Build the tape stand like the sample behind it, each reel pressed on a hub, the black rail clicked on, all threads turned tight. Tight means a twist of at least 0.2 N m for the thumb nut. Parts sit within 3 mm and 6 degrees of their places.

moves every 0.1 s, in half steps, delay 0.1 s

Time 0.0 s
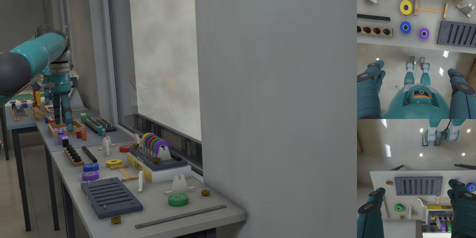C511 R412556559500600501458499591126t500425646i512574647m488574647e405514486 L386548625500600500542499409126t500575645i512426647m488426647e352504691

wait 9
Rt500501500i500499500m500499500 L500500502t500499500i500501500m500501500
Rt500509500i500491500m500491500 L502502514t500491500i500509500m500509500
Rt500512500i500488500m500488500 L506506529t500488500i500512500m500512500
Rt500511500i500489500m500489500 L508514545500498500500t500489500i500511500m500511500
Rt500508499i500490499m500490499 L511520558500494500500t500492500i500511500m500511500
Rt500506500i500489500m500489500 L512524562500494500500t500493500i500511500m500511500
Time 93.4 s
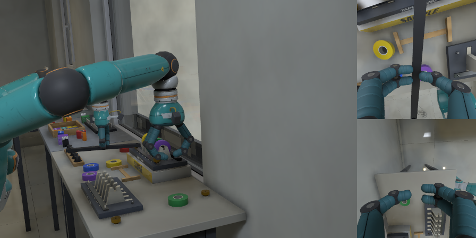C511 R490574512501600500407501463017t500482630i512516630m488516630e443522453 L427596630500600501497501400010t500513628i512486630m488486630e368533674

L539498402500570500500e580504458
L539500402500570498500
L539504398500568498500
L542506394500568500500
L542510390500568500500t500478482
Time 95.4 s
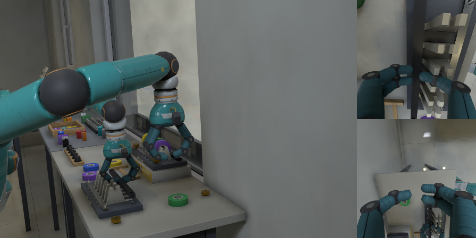C511 R490574512501600500407501463017t500482630i512516630m488516630e443523453 L447612575502600501407502463010t500513628i512486630m488486630e407546638

L500506498
hold
L500500500
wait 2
L500504500
L500510500500498502500
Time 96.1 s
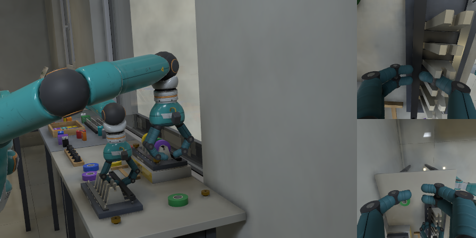C511 R490574512501600500407501463017t500482630i512516630m488516630e443523453 L447613575502600501407502463010t500513628i512486630m488486630e407546638

L500512500
L500510500
L500510500
L500510500
L500512500500500500500
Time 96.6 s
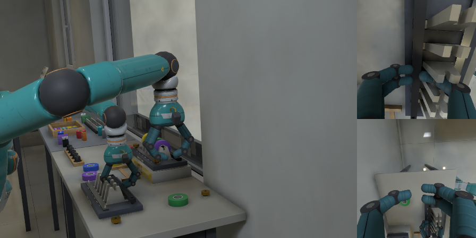C511 R490574512501600500407501463017t500482630i512516630m488516630e443523453 L447616575501600500408501462010t500513628i512486630m488486630e407548638

L500510500
L500500500
hold
hold
hold
hold
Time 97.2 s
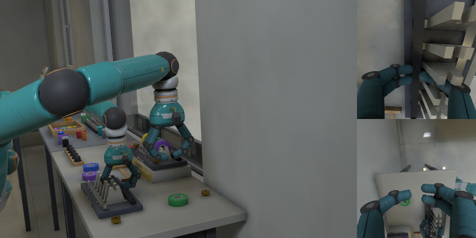C511 R490574512501600500407501463017t500482630i512516630m488516630e443523453 L447616575501600500408501462010t500513628i512486630m488486630e407548638

hold
L500502500
L500506500
L500510500
L500514500
L500516500
L500520500
hold
L500520502
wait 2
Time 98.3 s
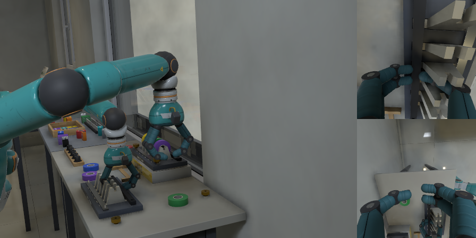C511 R489574512501600500407501463017t500482630i512516630m488516630e443523453 L447617575501600500407501462010t500513628i512486630m488486630e407549638

L502510500
L500502500
L500500500
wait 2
L502498500
hold
L500496500
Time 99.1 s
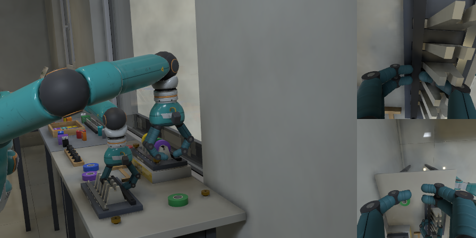C511 R490574512501600500407501463017t500482630i512516630m488516630e443523453 L447616575501600500407501462010t500513628i512486630m488486630e407549638

hold
hold
L500500500
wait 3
Lt500486491i500513493m500513493
Lt500497499i500503499m500503499
Lt500501500i500499500m500499500
Lt500503500i500497500m500497500
hold
hold
Li500499500m500499500
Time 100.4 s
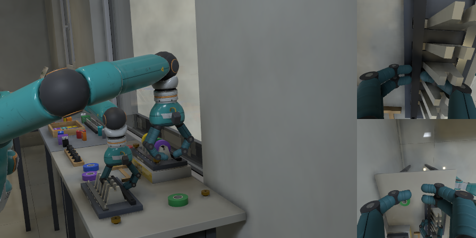C511 R490574512501600500407501463017t500482630i512516630m488516630e443523453 L447616575501600500408501462016t500516628i512483631m488483631e407549638

Li500501500m500501500
Li500501500m500501500
hold
Lt500501499
L500492500
L500472500
L502446500
L502422500t500499500
L500418500
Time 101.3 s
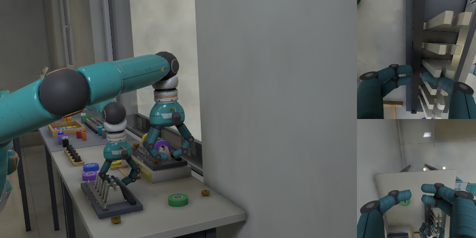C511 R490574512501600500407501463017t500482630i512516630m488516630e443523453 L447608575501600500408501462016t500517628i512484631m488484631e407543638

L500436500t500500501
L500464500
L500486500t500501501
Lt500501501
hold
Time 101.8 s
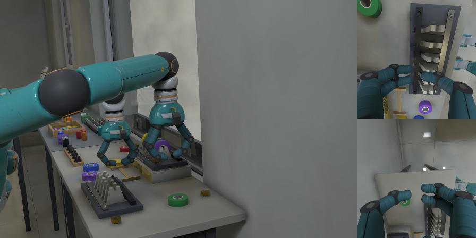C511 R490574512501600500407501463017t500482630i512516630m488516630e443523453 L447596575501600500408501462017t500518629i512484631m488484631e406538638

hold
Lt500501502i500499501m500499501
Lt500511510i500489509m500489509
Lt500530518i500469517m500469517
Lt500544515i500453515m500453515
Lt500541507i500458507m500458507
Lt500530499i500475500m500475500
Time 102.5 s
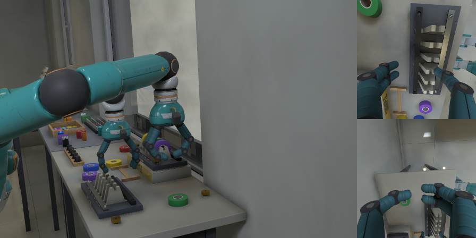C511 R490574512501600500407501463017t500482630i512516630m488516630e443523453 L447596575501600500408501462102t500559648i512440649m488440649e406538638

Li500486498m500486498
hold
Li500496499m500496499
Rt500499501i500501501m500501501
Rt500490509i500511509m500511509
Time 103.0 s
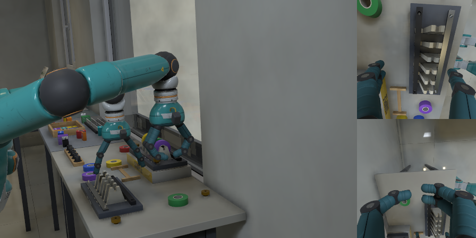C511 R490574512501600500407501463018t500481631i512517631m488517631e443523453 L447596575501600500408501462126t500575646i512426647m488426647e406538638

Rt500472517i500531517m500531517
Rt500454515i500547515m500547515
Rt500457507i500542507m500542507
Rt500470499i500525500m500525500
Rt500485497i500514498m500514498
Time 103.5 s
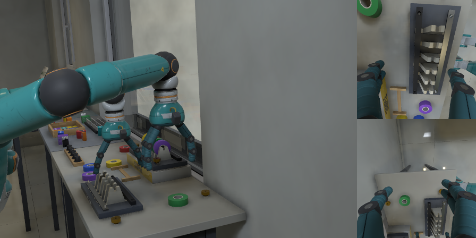C511 R490574512501600500407501463119t500431647i512567648m488567648e443523453 L447596575501600500408501462126t500575646i512426647m488426647e406538638

hold
hold
hold
Rt500508500i500493500m500493500 L501498494t500493500i500507500m500507500
Rt500513500i500488500m500488500 L502496488t500488500i500512500m500512500
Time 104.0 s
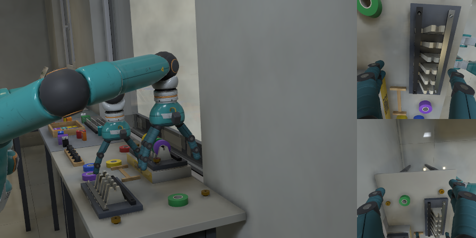C511 R490574512501600500407501463126t500427646i512572647m488572647e443523453 L447596575501600500408501462126t500573646i512428647m488428647e406538638

Rt500512500i500489500m500489500 L501496478t500489500i500511500m500511500
Rt500509499i500490499m500490499 L500498470t500491499i500510499m500510499
Rt500506500i500490500m500489500 L500502466t500493499i500510499m500510499
Rt500505500i500489500m500489500 L502504468t500494500i500511500m500511500
Rt500506500i500489500m500488500 L502504468t500494500i500512500m500512500
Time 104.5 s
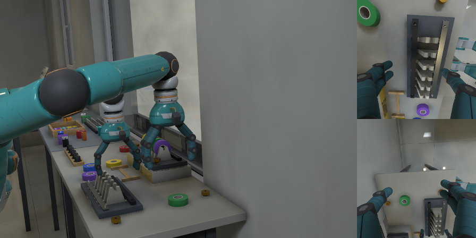C511 R490574512501600500407501463095t500442646i512554647m488554647e443523453 L448596567501600501408501462094t500558646i512446646m488446646e409538631

Rt500507500i500489500m500489500 L502504468t500493500i500512500m500512500
Rt500507500i500489500m500489500 L502506468t500492500i500512500m500512500
Rt500508500i500489500m500488500 L502506468t500492500i500512500m500512500
Rt500508500i500488500m500488500 L502506468t500492500i500512500m500512500
Rt500509500i500488500m500488500 L502506468t500491500i500512500m500512500
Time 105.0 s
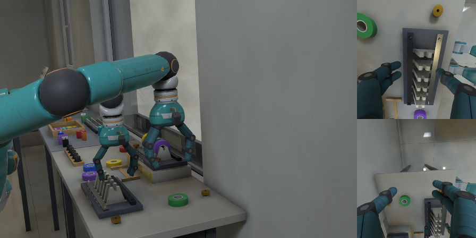C511 R490574512501600500407501463067t500453646i512538647m488536647e443523453 L448597558501600501408501462065t500547646i512464647m488464647e412539624

Rt500509500i500489500m500495500 L500506468t500491500i500505500m500505500
Rt500510500i500494500m500495500 L502506468t500489500i500505500m500505500
Rt500512500i500496500m500496500 L502508468t500488500i500503500m500503500
Rt500502499i500497499m500497499 L502508468t500496499i500504499m500504499
Rt500508498i500492498m500491498 L500508468498500502500t500483495i500515496m500515496
